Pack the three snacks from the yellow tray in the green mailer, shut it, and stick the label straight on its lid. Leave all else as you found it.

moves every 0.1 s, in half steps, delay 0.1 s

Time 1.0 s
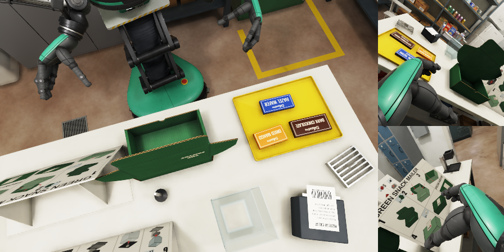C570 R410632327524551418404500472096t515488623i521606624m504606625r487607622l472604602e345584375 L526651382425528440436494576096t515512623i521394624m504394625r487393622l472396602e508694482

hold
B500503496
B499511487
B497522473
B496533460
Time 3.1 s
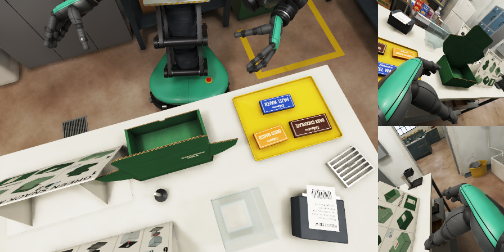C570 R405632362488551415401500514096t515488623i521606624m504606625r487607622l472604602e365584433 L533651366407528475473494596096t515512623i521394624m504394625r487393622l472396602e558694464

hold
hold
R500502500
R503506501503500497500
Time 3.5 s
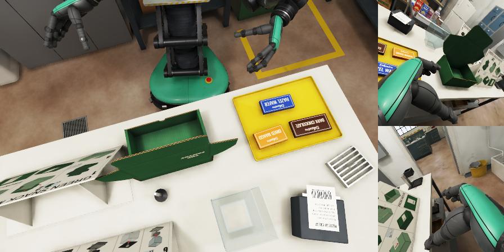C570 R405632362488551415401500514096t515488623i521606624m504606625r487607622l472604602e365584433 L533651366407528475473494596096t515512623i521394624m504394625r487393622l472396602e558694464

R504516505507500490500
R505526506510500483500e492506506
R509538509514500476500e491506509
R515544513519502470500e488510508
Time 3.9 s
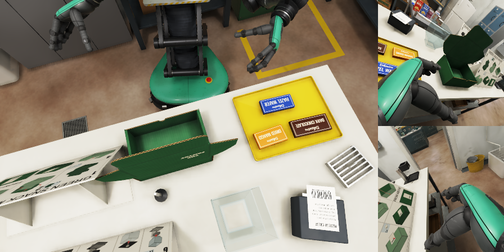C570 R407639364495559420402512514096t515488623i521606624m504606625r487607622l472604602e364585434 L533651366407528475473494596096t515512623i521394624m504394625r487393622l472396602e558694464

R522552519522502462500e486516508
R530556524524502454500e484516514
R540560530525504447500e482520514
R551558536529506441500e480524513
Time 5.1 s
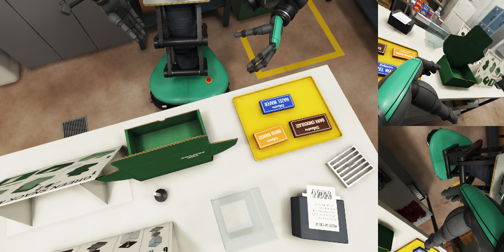C570 R452650386568547445502575566096t515488623i521606624m504606625r488607622l472604602e352601442 L533651366407528475473494596096t515512623i521394624m504394625r487393622l472396602e558694464

R569388487543546400500e477546523
R545376469545550399500e481550522
R516374451547554400500e483558521
R486380434553556402500e483558521
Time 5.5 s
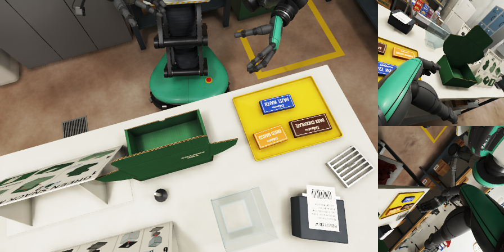C570 R463625380568519429566527571096t515488623i521606624m504606625r488607622l472604602e349610446 L533651366407528475473494596096t515512623i521394624m504394625r487393622l472396602e558694464

R457394423559558406500
R435414417563558411500
R417440417565556414500
R405470420567554420500
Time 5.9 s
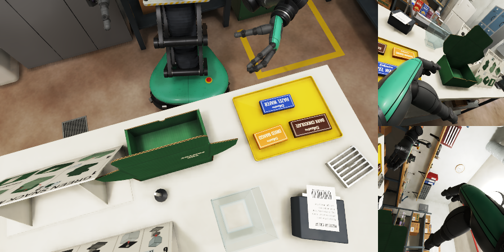C570 R448606360543522413580446526096t515488623i521606624m504606625r488607622l472604602e347620450 L533651366407528475473494596096t515512623i521394624m504394625r487393622l472396602e558694464

R399500427572550426500
R403524440574544430500e500554520
R412546454576540435500e500554515
R426562472577534442500e500552515
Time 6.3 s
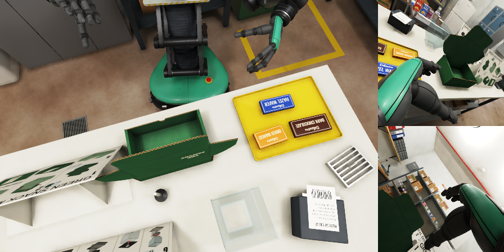C570 R432612349534547418550417474096t515488623i521606624m504606625r488607622l472604602e346630453 L533651366407528475473494596096t515512623i521394624m504394625r487393622l472396602e558694464

R442574487575528447500e505546511
R458580499573522452500e503542512
R472576510568516456500e503536512
R483572521564510463500e504532509
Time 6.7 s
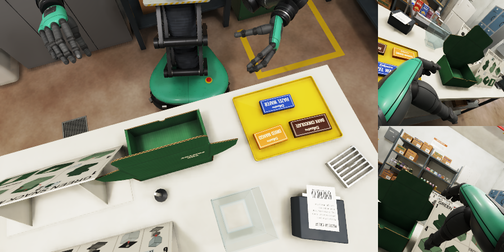C570 R423628349543570444515433428096t515488623i521606624m504606625r488607622l472604602e347639456 L533651366407528475473494596096t515512623i521394624m504394625r487393622l472396602e558694464

R493566529560506467500e507530506
R501556532553502472500e505526506
R507548534546498475500e505518506
R509540535541498479500e504518505
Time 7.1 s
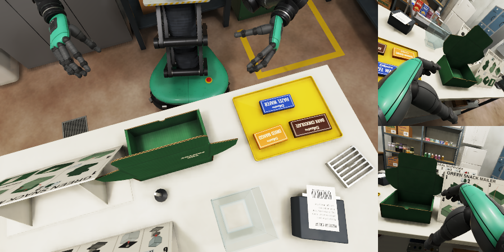C570 R423641356558576471502464407096t515488623i521606624m504606625r488607622l472604602e348645457 L533651366407528475473494596096t515512623i521394624m504394625r487393622l472396602e558694464

R510528533534498483500e505516502
R510520526527496488500e504512498
R509514520520496491500
R506508513513498494500
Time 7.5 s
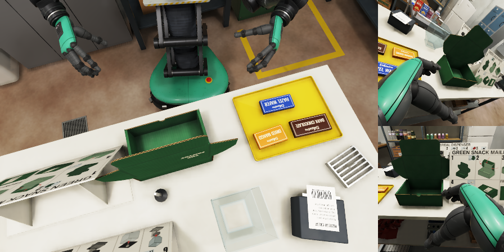C570 R425646363566574489501484401096t515488623i521606624m504606625r488607622l472604602e349648458 L533651366407528475473494596096t515512623i521394624m504394625r487393622l472396602e558694464

R503504507507498497500
hold
hold
hold
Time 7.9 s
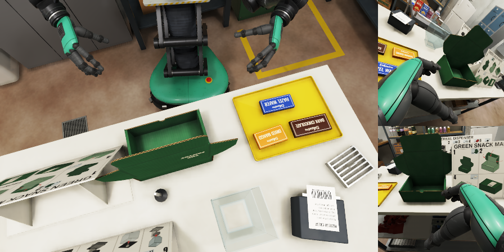C570 R425646364567574491502487401096t515488623i521606624m504606625r488607622l472604602e349648458 L533651366407528475473494596096t515512623i521394624m504394625r487393622l472396602e558694464

Re505516496
R498500501e513538490
Re521556484
Re528564479
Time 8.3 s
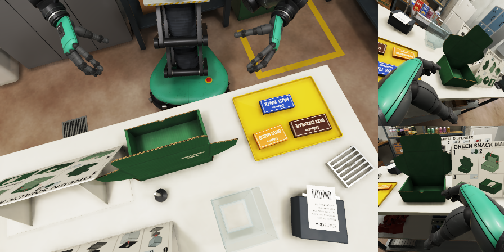C570 R425646364567574491502486401096t515488623i521606624m504606625r488607622l472604602e351654456 L533651366407528475473494596096t515512623i521394624m504394625r487393622l472396602e558694464

Re534568474
Re542570471
R500502500e547570468
Re543558470
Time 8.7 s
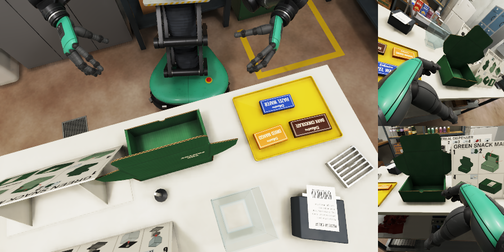C570 R425646364567574491501486401096t515488623i521606624m504606625r488607622l472604602e359668450 L533651366407528475473494596096t515512623i521394624m504394625r487393622l472396602e558694464

hold
hold
R501498502
hold
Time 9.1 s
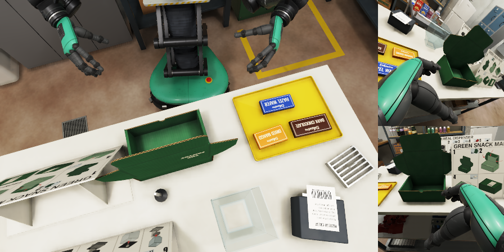C570 R425646364567574491501486401096t515488623i521606624m504606625r488607622l472604602e362672448 L533651366407528475473494596096t515512623i521394624m504394625r487393622l472396602e558694464

hold
hold
Li498500500m500512501r500507501l500501500
Li496500500m500543488r500533498l502518507
Li495500500m501558464r502561474l505549500
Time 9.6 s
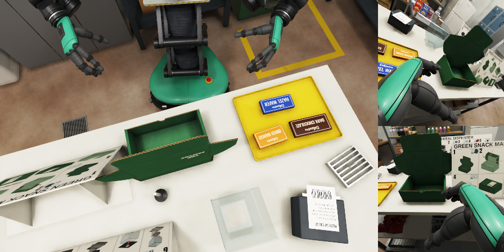C570 R425646364567574491501486401096t515488623i521606624m504606625r488607622l472604602e362672448 L533651366407528475473494596087t515512623i518395624m504425620r487417622l473407607e558694464

Lm502543455r502554453l507562474
Li498500500m502519466r504529452l505543454
Lm501504486l503514462
Lm500502493r500501492l501500481
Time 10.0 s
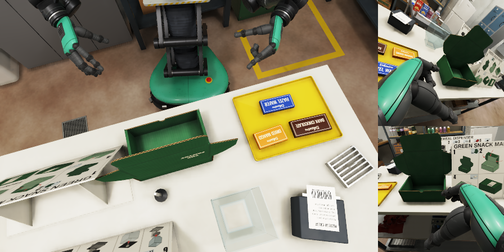C570 R425646364567574491501486401096t515488623i521606624m504606625r488607622l472604602e362672448 L533651366407528475473494596072t515512623i516395624m506456579r490460571l478462567e558694464

Lm500500495r500500495l501499493
Rm500499500
Ri498500500m500488501r500494501l500499501 Lm500500499r500500498
Ri496500500m500457488r500467498l501482507 Lr500500499
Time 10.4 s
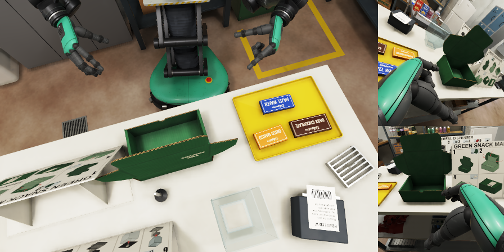C570 R425646364567574491501486401096t515488623i520606624m504598626r488602622l472603603e362672448 L533651366407528475473494596072t515512623i515394624m506456574r490460567l479461560e558694464

Ri495500500m501442464r501439474l505451500
Rm502457455r502445453l507438474
Ri498500500m502481466r499471452l505458454
Rm501496486r501493474l501485461
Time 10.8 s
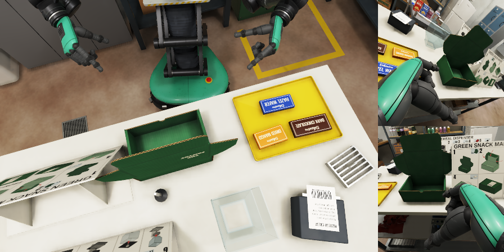C570 R425646364567574491501486401072t515488623i516605624m506544580r489540574l478538571e362672448 L533651366407528475473494596072t515512623i515394624m506456574r490460566l479461560e558694464

Rm500498493l500499483
Rm500500495r501500498l501500497
Rr501500498l501500498 E507497
Rm500500499r500500498 E529488
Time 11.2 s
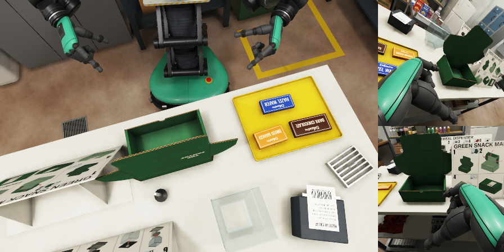C570 R425646364567574491501486401072t515488623i515606624m506544574r490540570l479538563e362672448 L533651366407528475473494596072t515512623i515394624m506456574r490460566l479461560e558694464

Rr500500498 E562475
Rr500500498l500500498 E594463
Rr500500498 E614455
E614455
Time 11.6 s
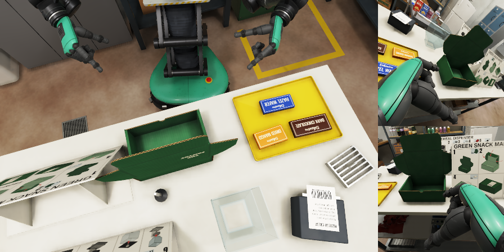C570 R425646364567574491501486401072t515488623i515606624m506544574r490540567l479539560e362672448 L533651366407528475473494596072t515512623i515394624m506456574r490460566l479461560e558694464

E593463
E559477
hold
hold
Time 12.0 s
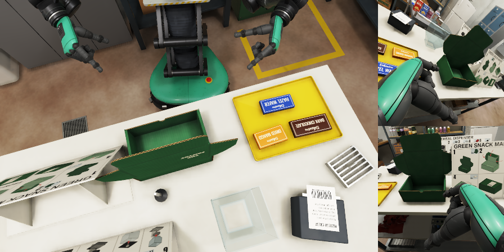C570 R425646364567574491501486401072t515488623i515606624m506544574r490540567l479539560e362672448 L533651366407528475473494596072t515512623i515394624m506456574r490460566l479461560e558694464

hold
hold
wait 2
R499500494500498500500t500501500i500499500 L518504486501500494500t500499500i500501500
R498500483498496501500t500507502i500493502m500500499r500501499l500501499 L541510466503502486500t500493502i500507502m500500499r500500499l500500499
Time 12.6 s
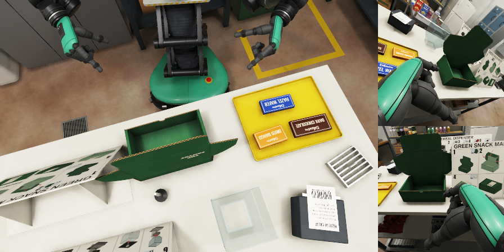C570 R425646364567574491502486401072t515488623i515605624m506544574r490540567l479539560e362672448 L533651366407528475473494596072t515512623i515395624m506456574r490460566l479461560e559694463

R497500469497494503500t500502501i500499501m501500500l500501500 L568516444503504478500t500498500i500501500m501500500l500501500
R496500454495492505500t500505501i500495501m501500500 L586522428504504472500t500498501i500502501m501500500l500500501
R493498441493488504500t500505500i500494500m500500501 L595524419505504468500m500500501l500500501
R491498434493486504500t500508500m499500500 L597526420506502466500t500496501i500505501m499500500
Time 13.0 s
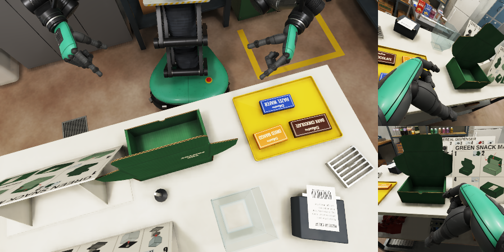C570 R424646355565575493509483402062t515493624i515597626m507543574r490540566l478540560e361668441 L550656352414546479475496597067t515509624i515398625m507456574r490460566l479461560e572686452

R491498432492486506500t500510500i500493499 L597526420506502466500t500492502i500508502l500500499
R491498432490486506500i500490499 L595526419504502466500t500498500i500501500l500500499
R491498432490486506500t500506499i500488500 L595524419504504466500t500497499i500502499
R491498432490486506500t500510500i500494500 L595526419504504466500t500499499r500500501
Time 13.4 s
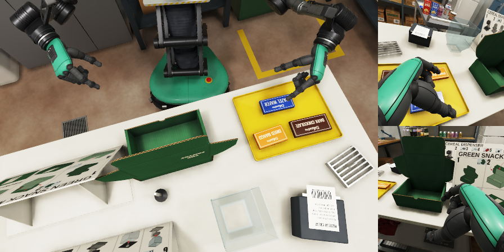C570 R423646343563578495519479404047t515503625i516588625m506543574r490540566l478540560e364665430 L568661337424563483476498597059t515504625i515403626m506456574r490460566l478461559e582673438

R493498433490486506500t500511500i500494500 L593526419504502466500t500497500i500503500l500500501
R493500433491486504500t500510500i500492500 L588530422505502468500t500495501i500505501r500499500l501500500
R492500439493488504500t500510500i500488500 L567546440504500474500t500485501i500515501m501500497r500499498l501500498
R494500447495488505500t500509500i500490500 L542564462502500482500t500499500i499500500m501500500r500499500l501500500
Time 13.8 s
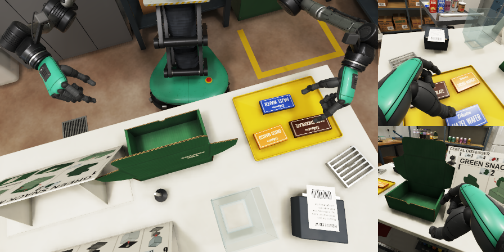C570 R421646329560580498530475408031t515515625i516578625m506543574r490540566l478540560e369661418 L588668322439578487478499598052t515499625i516408626m506456574r490460566l479461559e583660423

R496498462495492505500t500508500i500495500 L516566483t500492500i500507500m500500499r500500499l500500499
R499498477495496503500t500503500i499497500 L503548495t500506499i500494499m500500502r500500501l500500501
R498498491t500502499i500497499 L498526500i500496499
Rt501509498i501489498m500500498r500500498l500500498 Lm500500501
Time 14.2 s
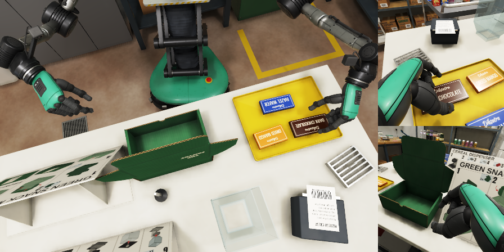C570 R420646321558582498536473411018t515523624i515570625m506543574r490540566l478540560e372659413 L592680318444582488478499598048t515496625i515410626m506456574r490460566l479461559e582662422

Rt500501500i500499500m501500500r500500501l500499500
Rt500504500i500497500r500499500l501500500
Rt499496501i499505501r500500501 L500502500t500499500i500501500
Rm500500501 L502512499t500499500
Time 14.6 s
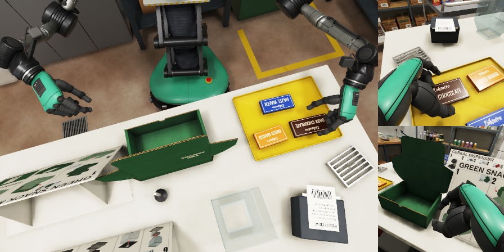C570 R420646321558582498535473411013t515527624i516566625m507543574r490540566l479539559e372659413 L592680318444582488478500597051t515498624i515408625m506456574r490459566l479461559e581662423

L502522499498500500500t499500500
L501528496t500499500
L501526496
L502518499
